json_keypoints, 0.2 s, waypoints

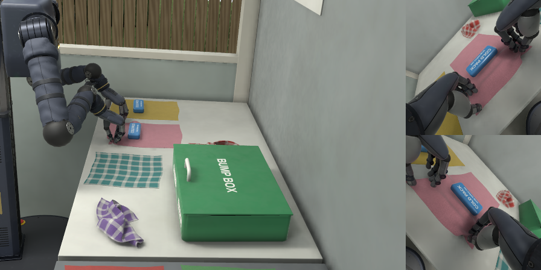R 332 -92 15, 2 0 -100, 99 14 2, 0, tips 13 37 124, 17 51 125, 4 50 125, -13 47 122, -28 49 109. L 347 87 24, -1 1 -100, -92 39 1, 28, tips 15 -26 126, 22 -68 127, 3 -70 127, -14 -72 124, -29 -71 111. Base. Camera 187 -1924 832, 25 89 -39, 97 -23 8
{"right": {"points": [329.8, -92.0, 135.4, 322.1, -93.2, 15.2, 341.9, -90.4, 15.6], "thumb": [13.3, 37.0, 124.5], "index": [16.9, 50.7, 125.4], "middle": [4.4, 49.8, 125.1], "ring": [-12.8, 47.1, 121.7], "little": [-28.0, 48.5, 109.2]}, "left": {"points": [348.2, 86.1, 144.1, 324.9, 96.4, 24.4, 369.2, 77.4, 23.9], "thumb": [15.3, -26.1, 125.9], "index": [21.8, -68.2, 127.3], "middle": [3.0, -70.4, 126.8], "ring": [-13.7, -71.9, 123.8], "little": [-29.5, -70.9, 111.4]}, "base": [0.0, 0.0, 0.000]}

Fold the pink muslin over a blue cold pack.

{"right": {"points": [329.9, -92.3, 134.1, 322.0, -93.5, 13.9, 342.1, -90.7, 14.3], "thumb": [17.8, 60.6, 115.5], "index": [19.3, 36.1, 119.4], "middle": [5.0, 44.1, 122.1], "ring": [-12.8, 47.7, 121.7], "little": [-27.9, 49.3, 109.1]}, "left": {"points": [350.1, 87.1, 154.1, 316.7, 100.3, 34.2, 382.2, 73.6, 33.9], "thumb": [14.8, -12.8, 124.8], "index": [20.8, -80.2, 125.3], "middle": [4.0, -80.4, 124.8], "ring": [-12.7, -80.9, 121.8], "little": [-27.5, -78.9, 110.4]}, "base": [0.0, 0.0, 0.001]}
